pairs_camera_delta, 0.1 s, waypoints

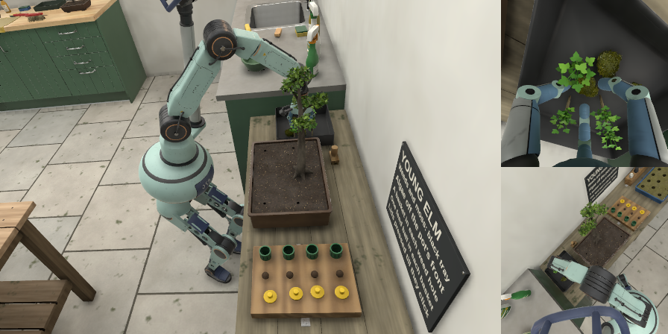R 223 -172 1423, 13 73 67, 4 -68 73, 48, tips 0 -32 146, 28 16 147, -28 16 147. Base. Camera 911, -12 -73 -68

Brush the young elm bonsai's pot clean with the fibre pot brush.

position x=-5 y=-29 z=-27 rotation rx=+0.1 ry=+0.0 rz=+0.1 grip=+1 thumb thumb_x=+0 thumb_y=+0 thumb_z=+0 index index_x=+0 index_y=+0 index_z=+0 middle middle_x=+0 middle_y=+0 middle_z=+0
